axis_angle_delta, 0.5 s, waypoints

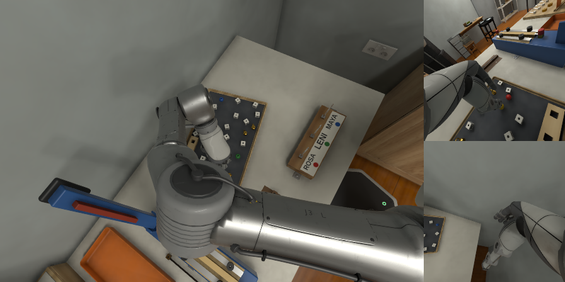R 624 -40 461, 0 0 -100, 100 0 0, 104, tips 9 -10 133, 25 112 135, 7 113 135, -11 113 131. L 521 393 84, 1 15 -99, 100 -9 0, 15, tips 15 -29 134, 16 -73 136, 7 -47 80, -11 -43 72. Camera 331 442 778, 34 -12 -93, -63 -77 -13

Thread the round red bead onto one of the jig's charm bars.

right position: 0.0 0.0 0.0; rotation: 0.66 -0.75 -0.04 0.1
left position: -0.2 0.5 -0.5; rotation: 0.30 -0.26 -0.92 4.3; gripper: 1.5; thumb: -0.1 0.0 0.0; index: 0.0 0.0 0.0; middle: 0.0 0.0 -0.1; ring: 0.0 0.0 0.0
